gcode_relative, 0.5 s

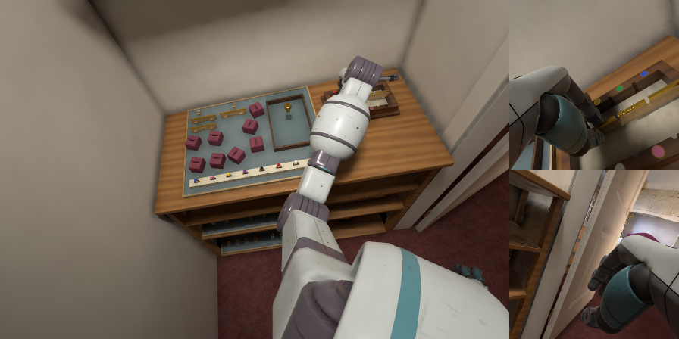R 428 -70 624, 56 13 -82, 83 -17 53, 30, tips 21 33 154, 30 83 155, 6 83 154. L 830 447 855, 6 5 -100, -81 -58 -8, 0, tips 22 -46 153, 31 -65 155, 5 -66 154. Base. Camera 61 249 1604, 38 40 -83, 51 -84 -18

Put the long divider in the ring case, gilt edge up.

T2 G91 G1 X0.0 Y-0.1 Z-11.2
T2 M100 (thumb) 1.1 0.0 1.0
